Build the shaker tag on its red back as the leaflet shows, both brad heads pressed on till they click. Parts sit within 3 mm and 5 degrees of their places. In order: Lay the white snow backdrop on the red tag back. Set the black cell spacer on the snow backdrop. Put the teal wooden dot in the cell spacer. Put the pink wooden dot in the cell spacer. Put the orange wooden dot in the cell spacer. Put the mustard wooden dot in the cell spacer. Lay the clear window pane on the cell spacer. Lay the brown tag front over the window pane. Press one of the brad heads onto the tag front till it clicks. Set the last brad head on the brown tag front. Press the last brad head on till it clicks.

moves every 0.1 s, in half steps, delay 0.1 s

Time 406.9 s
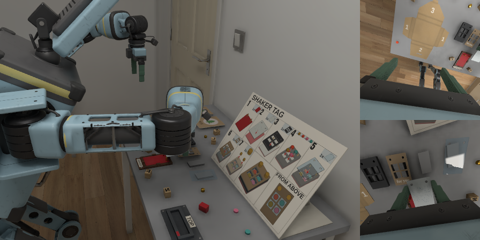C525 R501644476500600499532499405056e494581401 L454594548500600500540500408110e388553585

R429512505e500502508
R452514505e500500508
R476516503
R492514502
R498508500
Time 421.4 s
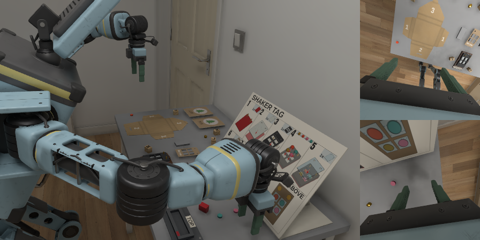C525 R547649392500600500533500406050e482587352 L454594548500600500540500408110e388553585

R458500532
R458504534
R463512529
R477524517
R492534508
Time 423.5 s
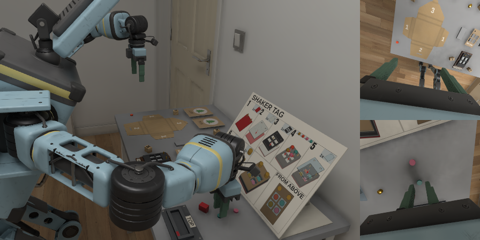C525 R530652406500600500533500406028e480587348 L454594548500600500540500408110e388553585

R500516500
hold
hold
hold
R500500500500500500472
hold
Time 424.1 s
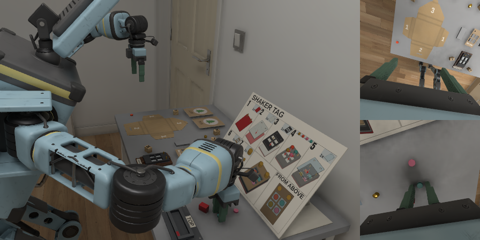C525 R530656406500600500533500406028e480588349 L454594548500600500540500408110e388553585

hold
hold
R500492500
R500478500
R493460508
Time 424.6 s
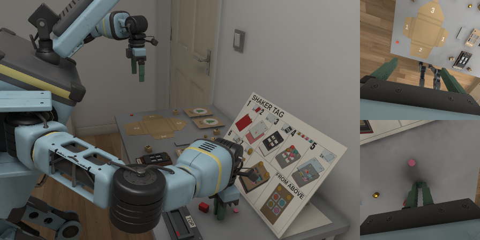C525 R530656406500600500533500406013e480588349 L454594548500600500540500408110e388553585

R482444520
R466450542
R451470566e515486523
R442488582498500500500e522490536
R439496587e524496542
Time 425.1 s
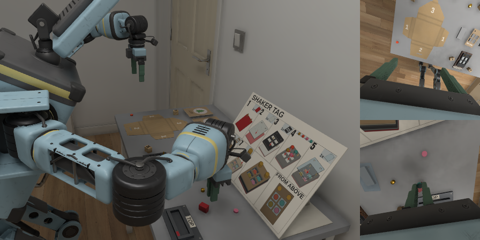C525 R523644415500600500533500406012e482585351 L454594548500600500540500408110e388553585

R436500590e525500548
R436502588e527502556
R436502588e526506562
R436500588500500500500e526502570
R436500588e524500579
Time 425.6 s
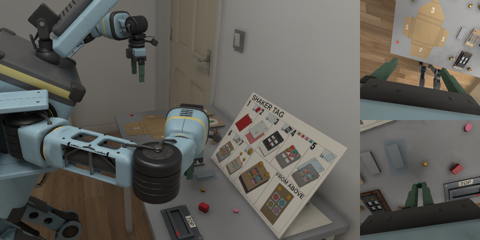C525 R506644439500600499533499405012e489585365 L454594548500600500540500408110e388553585

R438500588e521502584
R438500590e517502586
R438502588500500500500e512504592
R444508578e506506585
R453518564e502508571
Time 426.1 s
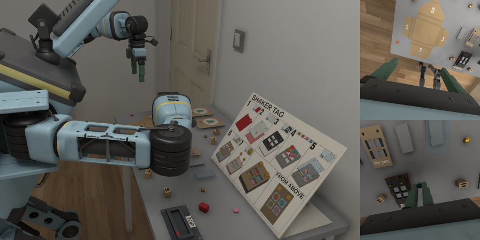C525 R489644464501600499533499405012e494585388 L454594548500600500540500408110e388553585

R469528544e499516549
R488526519
R497522505
R500516500
R500510500
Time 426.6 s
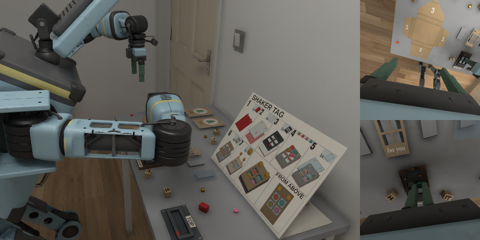C525 R482650474501600499533499405012e494588399 L454594548500600500540500408110e388553585

R500506500
hold
R500502500
hold
hold
hold
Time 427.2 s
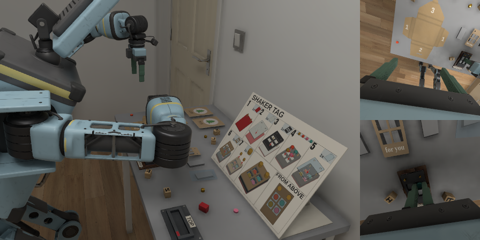C525 R482652474501600499533499405012e494589399 L454594548500600500540500408110e388553585

R500500500500500500516
hold
hold
hold
R502492498
R502478498
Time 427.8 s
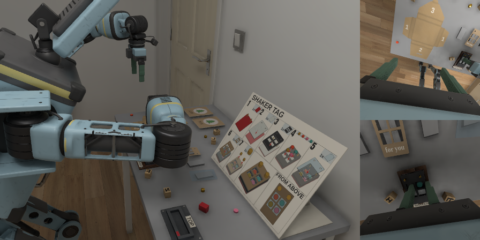C525 R482652474501600499533499405028e494589399 L454594548500600500540500408110e388553585

R513468487
R535466464
R555472443
R569486431e496486427
R574496426e492490428
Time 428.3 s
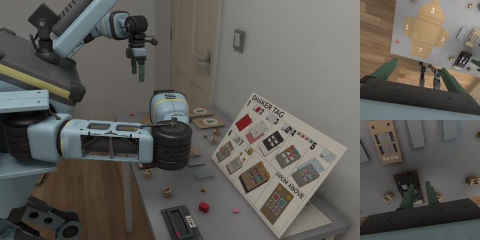C525 R489644467501600499532499405028e494586391 L454594548500600500540500408110e388553585

R575500424e489496425
R575502424e487500433
R577500423500500500500e484500438
R577498423e484498448
R575502424500500500500e483498451
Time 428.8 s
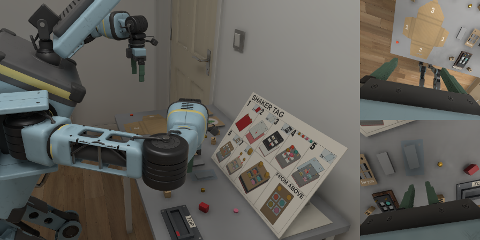C525 R510644446501600500533499405028e491585372 L454594548500600500540500408110e388553585

R575502424
R577498423500500500500
R575500424
R576500426
R567504434
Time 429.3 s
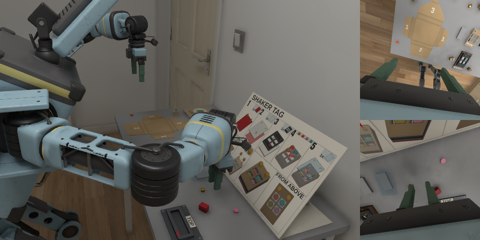C525 R530644425500600500533500406028e487585361 L454594548500600500540500408110e388553585

R557510444e499498496
R540518460
R520520479
R507516494
R502508500500500500500
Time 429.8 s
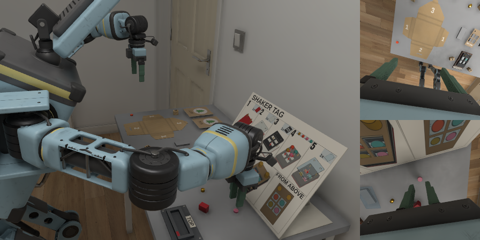C525 R543647411500600500533500406028e487586360 L454594548500600500540500408110e388553585

hold
hold
R500508500
R500516500
R500528502
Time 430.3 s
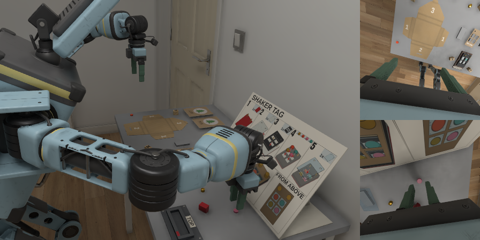C525 R543650411500600500533500406028e487587360 L454594548500600500540500408110e388553585

R500534502
R500528500
R500516500
hold
R500502500
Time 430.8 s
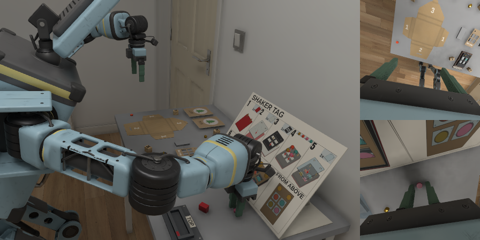C525 R543656411500600500533500406028e487589361 L454594548500600500540500408110e388553585

hold
hold
R500500500500500500472
hold
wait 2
R500498500
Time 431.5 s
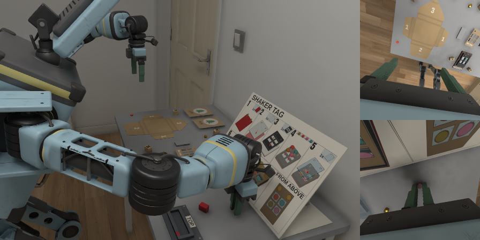C525 R543656411500600500533500406013e487590361 L454594548500600500540500408110e388553585

R500486500
R498470502
R488452511
R472444523
R452456541e499476496
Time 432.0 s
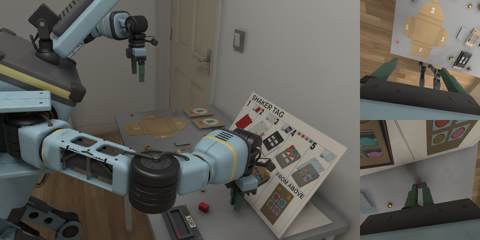C525 R542650412500600500533500406013e487587360 L454594548500600500540500408110e388553585

R435478557
R426492565498500500500
R423498568
R421500571
R421502571e513498530
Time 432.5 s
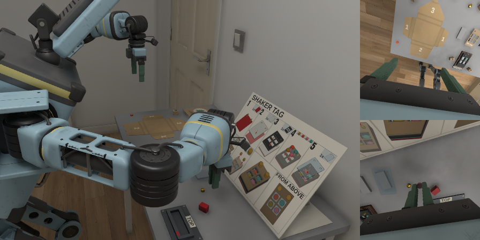C525 R525644428501600499533499406013e487585362 L454594548500600500540500408110e388553585

R421502569e514496536
R421500569e513498542
R423500570500500500500e515500550
R421502571e515502558
R421502569e514504564
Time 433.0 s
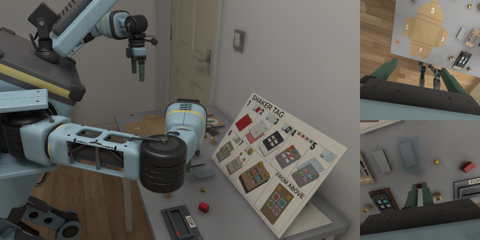C525 R504643447501600499533499405013e491584372 L454594548500600500540500408110e388553585

R423498570e513500567
R421504569
R426502565
R438514555
R456526541500500500500
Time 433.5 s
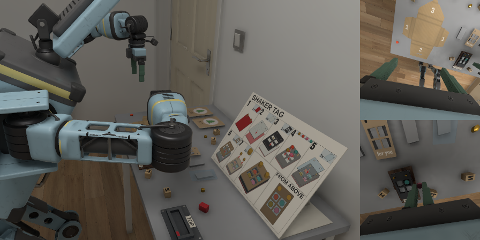C525 R483644466501600499533499405013e494585391 L454594548500600500540500408110e388553585

R476528522
R492522508
R500518502
R500514500
R500508500
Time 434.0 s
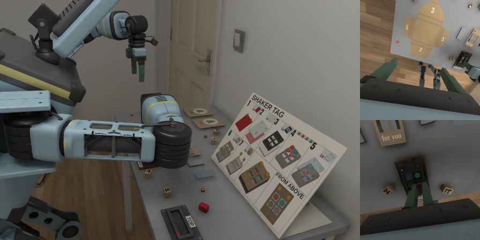C525 R477650472501600499533499405013e494589398 L454594548500600500540500408110e388553585

R500504500
hold
hold
hold
R500500500500500500515
hold
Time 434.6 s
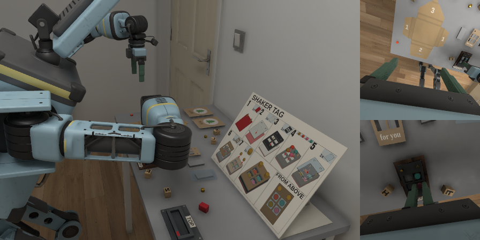C525 R476652472501600499533499405013e494590398 L454594548500600500540500408110e388553585

hold
hold
R500492500
R500480500
R500464500e502476498
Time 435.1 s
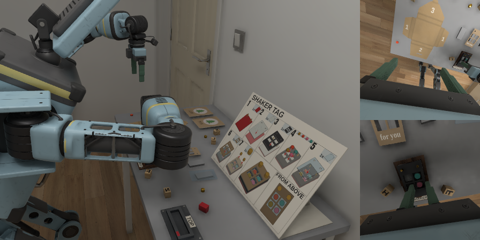C525 R476651472501600499533499405028e494590398 L454594548500600500540500408110e388553585

R500448498e502464498
R500448498
R500464500
R500480500
R500492500
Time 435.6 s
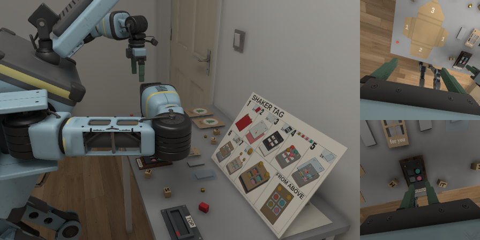C525 R476640472501600499533499405028e494583398 L454594548500600500540500408110e388553585

hold
hold
hold
B501502501
B503505503
B504509505
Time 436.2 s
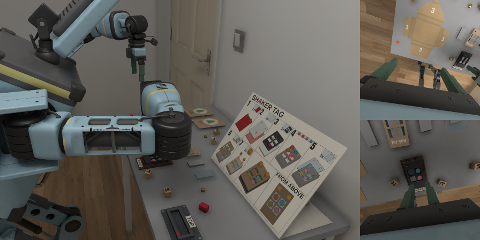C525 R476639473501600499533499406028e494582399 L454594549500600500540500408110e388553585

B506513507
B508516509
B510519512
B511522513
B512525515
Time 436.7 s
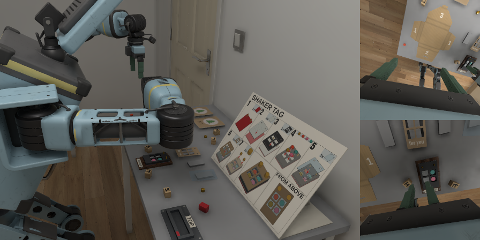C525 R476639486501600499536499407028e496583411 L451594561500600500543500410110e384553594

B513528516
B514531518
B516533519
B517535520
B517536521
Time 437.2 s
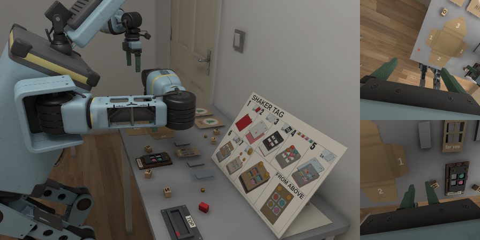C525 R474639511501600499542499409028e499583436 L443594584500600500549500413110e375553612

B518537522
B518538522
B518538522
B518539522
B518539522
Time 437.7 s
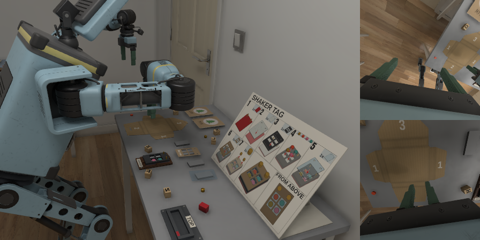C525 R468639543501600499550499413028e500582470 L432594613500600500556500417110e362553635

B518538522
B518536522
B517535521
B516534520
B515533519
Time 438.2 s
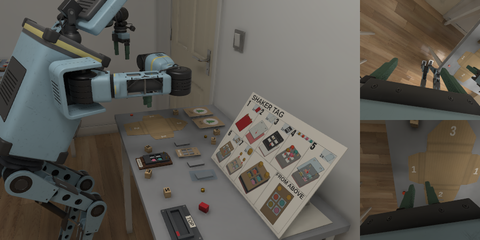C525 R461639573501600499557499418028e498582504 L419594640500600500563500422110e346553656

B515530517
B514527516
B512525514
B510522513
B509519511
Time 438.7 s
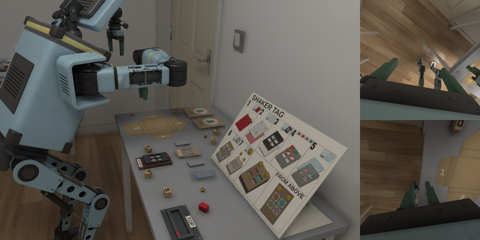C525 R453639596501600499562499421028e494582530 L407594660500600500567500426110e333553672

B508515509
B506512507
B504508505
B502505503
hold
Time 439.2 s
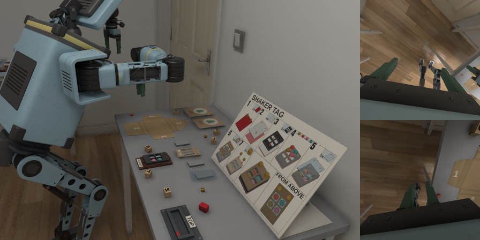C525 R449639606501600499564498423028e492582542 L401594669500600500569500428110e327553679

hold
hold
hold
hold
R495502485
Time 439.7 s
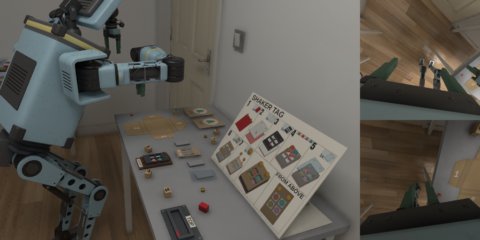C525 R449639606501600499564499423028e492582543 L401594669500600500570500428110e326553680

R489506468500502500500
R482508449500514500500
R475512434500528502500
R474514428500536502500
R474516430502538502500
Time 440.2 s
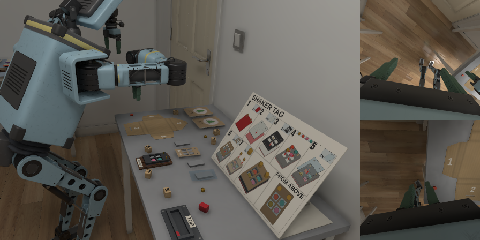C525 R444641593500600499552499415028e494584537 L401594669500600500570500428110e326553680

R478522439500530500500
R483528452500522500500e505514476
R490528474500512500500e505510485
R497524488
R500514498
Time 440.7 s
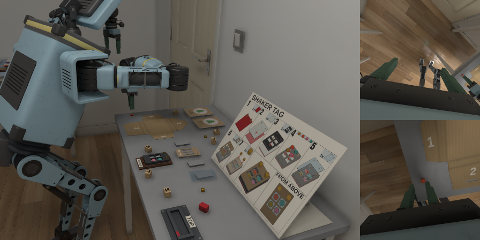C525 R440647581500600500533500406028e496588529 L401594669500600500570500428110e326553680

R500504500
hold
hold
R499508496
R499516494
R498524492
